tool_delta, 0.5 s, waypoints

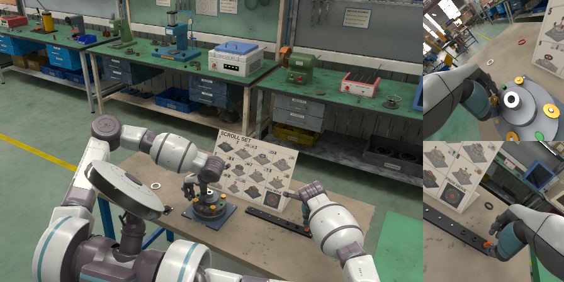R 405 1024 1121, 0 100 0, 51 0 86, 28, tips 21 34 153, 33 82 154, 9 82 154. L -72 1013 1250, -1 100 0, 77 0 -64, 33, tips 21 -31 153, 34 -85 154, 9 -84 155. Base. Camera 1104, 0 50 87, 100 0 0

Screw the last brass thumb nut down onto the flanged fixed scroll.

R500500500500500500501t500500500i500500500m500500500 L500500500500500500484t501492500i500508500m500510500 B500500500
